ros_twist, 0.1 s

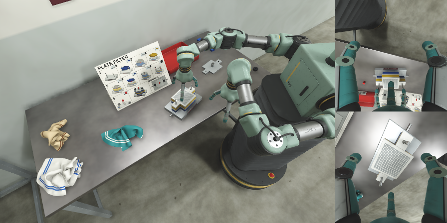R 633 -124 154, 0 -1 -100, -73 68 -1, 142, tips 0 -79 147, 69 39 147, -69 40 147. L 443 57 210, 0 0 -100, 22 98 0, 142, tips 0 82 147, 71 -41 147, -71 -41 147. Base. Camera 705 561 913, 3 -57 -82, -100 2 -5

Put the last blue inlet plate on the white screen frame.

right_twist: {linear: {x: -0.058, y: -0.061, z: 0.010}, angular: {x: 0.00, y: 0.00, z: -0.17}}
right_gripper: {position: 0.142}
right_thumb: {thumb_x: 0.000, thumb_y: 0.000, thumb_z: 0.000}
right_index: {index_x: 0.000, index_y: 0.000, index_z: 0.000}
right_middle: {middle_x: 0.000, middle_y: 0.000, middle_z: 0.000}
left_twist: {linear: {x: 0.000, y: 0.000, z: 0.000}, angular: {x: 0.00, y: 0.00, z: 0.00}}
left_gripper: {position: 0.142}
left_thumb: {thumb_x: 0.000, thumb_y: 0.000, thumb_z: 0.000}
left_index: {index_x: 0.000, index_y: 0.000, index_z: 0.000}
left_middle: {middle_x: 0.000, middle_y: 0.000, middle_z: 0.000}
cmd_vel: {linear: {x: 0.000, y: 0.000}, angular: {z: 0.00}}
